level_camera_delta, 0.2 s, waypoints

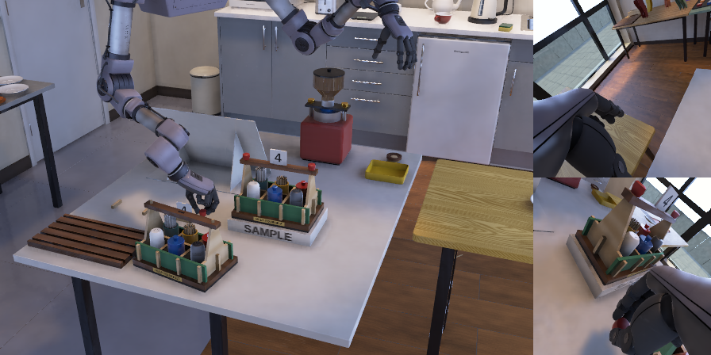R -198 865 1538, 0 100 -1, 99 0 15, 12, tips 15 34 123, 21 58 125, 5 63 125, -12 41 58, -27 38 53. L 373 488 1796, -18 98 -5, -59 -7 81, 96, tips 15 12 123, 26 -105 124, 5 -106 125, -16 -106 122, -40 -102 103. Base. Camera 966, 0 44 90, 100 1 0

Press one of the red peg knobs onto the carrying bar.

R510468463500500500488t504528488i499488495m500484493r500501498l500501498 L500500500 B500500500
